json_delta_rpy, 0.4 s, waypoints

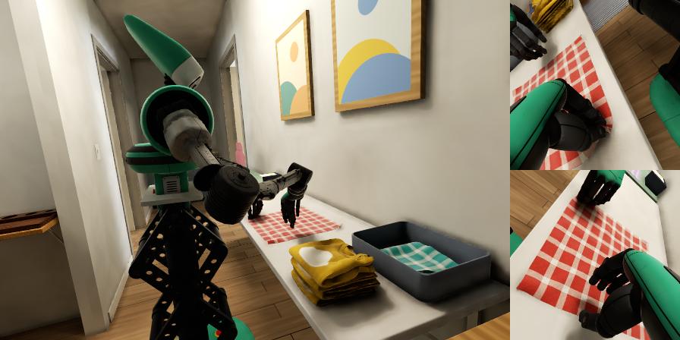R 365 -141 63, 0 -1 -100, 11 99 -1, 38, tips 15 20 124, 21 73 126, 4 73 125, -12 74 122, -28 76 109. L 287 120 22, 1 -1 -100, -7 100 -1, 0, tips 15 -41 125, 21 -53 126, 5 -49 127, -13 -47 122, -28 -49 109. Base. Camera 18 -945 408, 28 95 -16, 95 -29 -9

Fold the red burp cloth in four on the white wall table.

{"right": {"position": {"x": -60.0, "y": 3.6, "z": -16.9}, "rotation": {"roll": 0.9, "pitch": 0.2, "yaw": 6.4}, "thumb": {"thumb_x": 0.1, "thumb_y": -0.6, "thumb_z": 0.0}, "index": {"index_x": 0.0, "index_y": 0.1, "index_z": 0.0}, "middle": {"middle_x": 0.0, "middle_y": 0.1, "middle_z": 0.0}, "ring": {"ring_x": 0.0, "ring_y": 0.1, "ring_z": 0.0}, "little": {"little_x": 0.0, "little_y": 0.2, "little_z": 0.0}}, "left": {"position": {"x": -0.2, "y": 0.1, "z": -0.1}, "thumb": {"thumb_x": 5.7, "thumb_y": -39.0, "thumb_z": -22.2}, "index": {"index_x": -2.3, "index_y": 23.5, "index_z": -11.3}, "middle": {"middle_x": 0.0, "middle_y": 12.7, "middle_z": -7.4}, "ring": {"ring_x": 0.0, "ring_y": 0.1, "ring_z": 0.0}}}
